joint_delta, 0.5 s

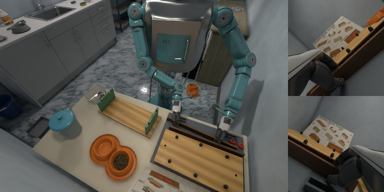R joints 34 -9 -86 57 -44 -70 120, 473 105 37, 55 18 -82, 83 -24 50, 24, tips 15 27 124, 21 67 125, 4 67 126. L joints 17 46 -40 76 62 3 -13, 535 330 37, 48 -14 -87, -83 24 -50, 20, tips 15 -29 125, 21 -64 126, 4 -65 126. Torso joints 365. Base. Camera 924 13 787, -63 -17 -76, -22 97 -3

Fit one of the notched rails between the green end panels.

R500500501501501500499482t500509501i500490501m500489500 L500500500500500500500480t500491499i500510499m500507500 B500500500
